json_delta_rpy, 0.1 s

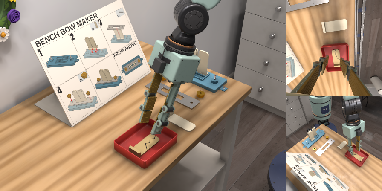R 892 -133 80, 36 1 -93, -3 100 0, 52. Base. Camera 1419 653 881, -43 -68 -60, -85 53 1

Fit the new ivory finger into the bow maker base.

{"arm": {"position": {"x": -4.4, "y": 0.3, "z": 3.0}, "rotation": {"roll": 0.6, "pitch": 0.3, "yaw": -3.1}}}
